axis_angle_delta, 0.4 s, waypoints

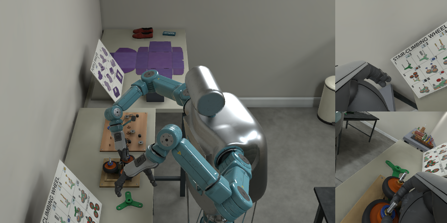R 388 -240 52, -24 9 -97, 30 96 2, 10, tips 18 28 107, 18 63 108, 7 44 66. L 464 327 422, 0 0 -100, -100 0 0, 96, tips 15 12 123, 21 -106 124, 4 -106 125. Base. Camera 668 1327 1437, -24 -78 -58, -96 29 0

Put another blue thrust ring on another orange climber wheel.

right position: 0.0 -0.1 1.2; rotation: 0.12 0.30 -0.95 1.6; gripper: 1.6; thumb: -0.1 -0.5 0.0; index: 0.0 0.5 0.0; middle: 0.0 0.0 0.2
left position: 0.0 0.0 0.0
base: 0.0 0.0 0.0
